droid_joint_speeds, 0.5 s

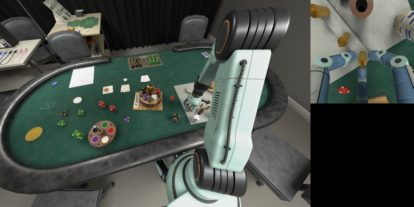R joints 36 28 122 14 23 -148, 303 -242 809, 0 0 -100, -17 99 0, 27, tips 0 -21 146, 18 11 147, -19 11 147. Torso joints 241. Base. Camera 39 179 1477, 51 -25 -83, -44 -90 0

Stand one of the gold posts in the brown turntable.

[0.00, 0.00, 0.00, 0.00, 0.00, 0.00, 0.90, 0.000, 0.011, 0.000, -0.011, -0.007, 0.000, 0.010, -0.006, 0.000, 0.000, 0.000, 0.000, 0.000]
